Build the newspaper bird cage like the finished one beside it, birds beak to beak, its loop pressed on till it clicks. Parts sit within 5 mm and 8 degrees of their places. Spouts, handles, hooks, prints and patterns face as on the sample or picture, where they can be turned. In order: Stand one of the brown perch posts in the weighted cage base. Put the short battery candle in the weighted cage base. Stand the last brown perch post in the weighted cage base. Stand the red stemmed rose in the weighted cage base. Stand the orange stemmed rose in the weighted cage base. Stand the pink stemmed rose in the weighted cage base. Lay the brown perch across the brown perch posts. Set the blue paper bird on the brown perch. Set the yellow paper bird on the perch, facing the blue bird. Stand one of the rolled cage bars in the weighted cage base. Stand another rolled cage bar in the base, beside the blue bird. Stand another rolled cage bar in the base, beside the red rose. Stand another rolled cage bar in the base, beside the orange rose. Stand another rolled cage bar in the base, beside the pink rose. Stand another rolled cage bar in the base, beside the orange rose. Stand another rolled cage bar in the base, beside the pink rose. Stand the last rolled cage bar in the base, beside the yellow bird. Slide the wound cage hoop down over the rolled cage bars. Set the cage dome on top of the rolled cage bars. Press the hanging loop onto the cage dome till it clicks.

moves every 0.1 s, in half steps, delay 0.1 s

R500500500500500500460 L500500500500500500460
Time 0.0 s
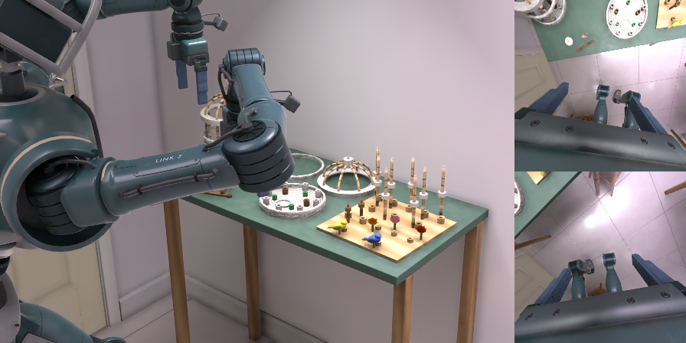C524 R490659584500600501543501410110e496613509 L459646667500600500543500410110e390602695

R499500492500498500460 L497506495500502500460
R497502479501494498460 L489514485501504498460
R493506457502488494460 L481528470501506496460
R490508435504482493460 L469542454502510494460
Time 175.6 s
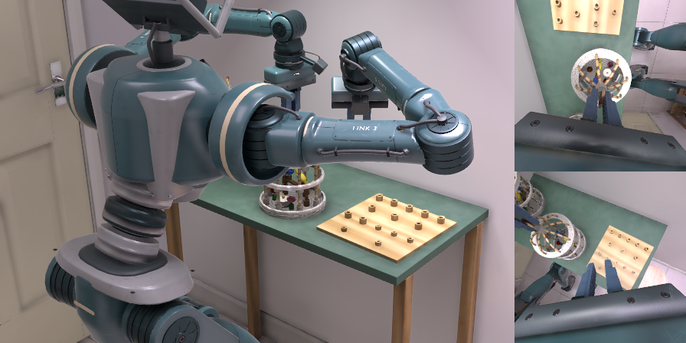C524 R546656642503588547600500493018e570627548 L513666677501600499419500441018e451615720

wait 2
L500500500
L500498500500500500497e498492499
hold
L500498500500500500497
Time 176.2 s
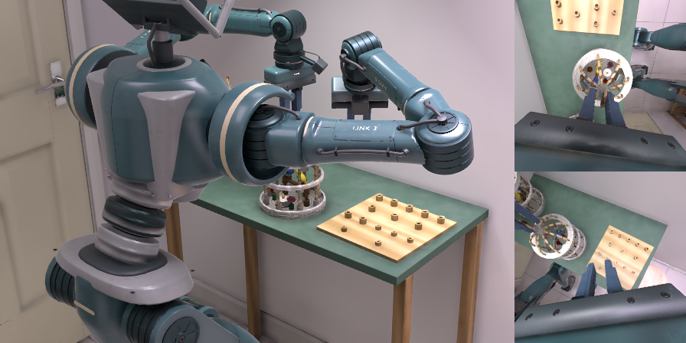C524 R546656642503588547600500493018e570627548 L513666677501600499419500441015e450614720

hold
L500500500500500500497
hold
L500500500500500500497
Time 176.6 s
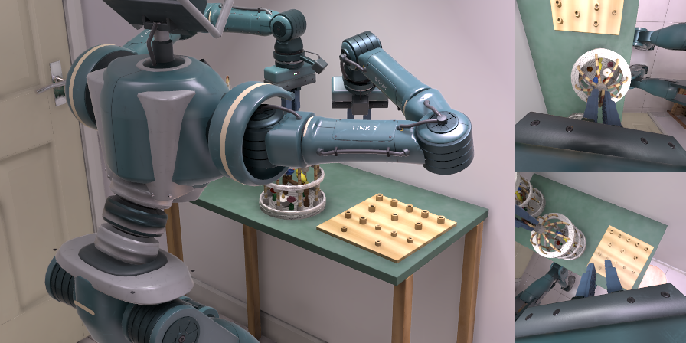C524 R546656642503588547600500493018e570627548 L513666677501600499419500441009e450614720

hold
hold
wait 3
L500500500500500500517
hold
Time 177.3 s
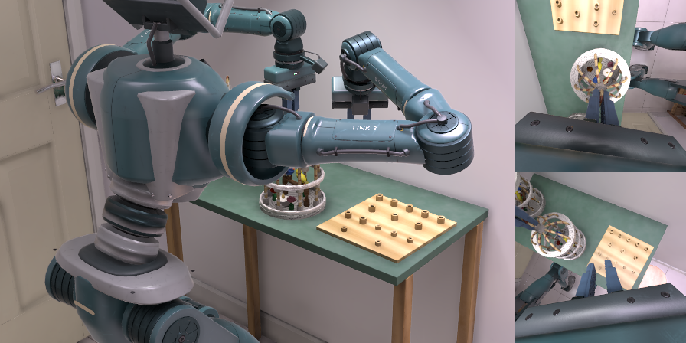C524 R546656642503588547600500493018e570627548 L513666677501600499419500441011e450614720

hold
hold
hold
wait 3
L500484500
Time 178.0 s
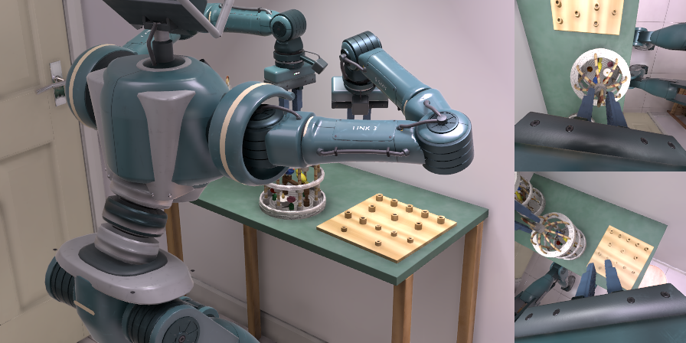C524 R546656642503588547600500493018e570627548 L513666677501600499419500441021e450614720

L500466500
L499460502498496499500
L493462505498490499538
L476466516495476496500
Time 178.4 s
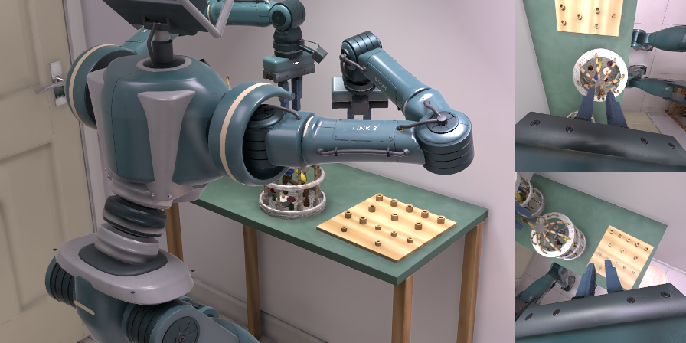C524 R546656642503588547600500493018e570627548 L512658677501600498421500439023e449611719

L457472528491462492500
L439476540489450488500e406496535
L427480547489442488500e386498533
L424484550491440486500e378506527
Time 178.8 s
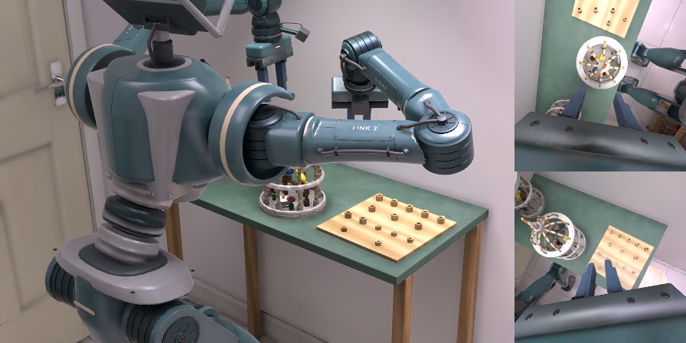C524 R546656642503588547600500493018e570627548 L500652686511599493448500414059e429610726

L427486550492442485500e379512517
L435490544495450488500e394512506
L447496536496460489500
L466502526498472493500
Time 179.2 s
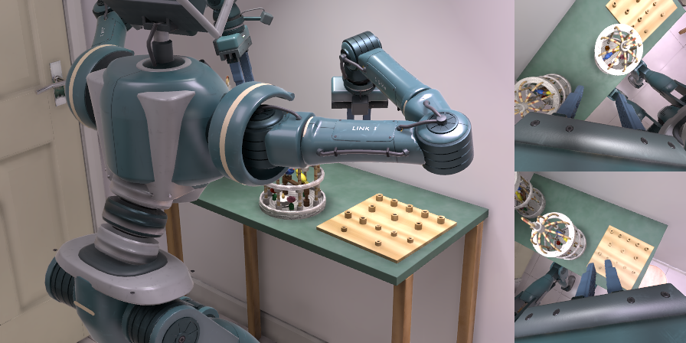C524 R546656642503588547600500493018e570627548 L484650696525597496487499401059e406613728

L481506515498482496500
L492506506
L497502500500498500500
L500500500
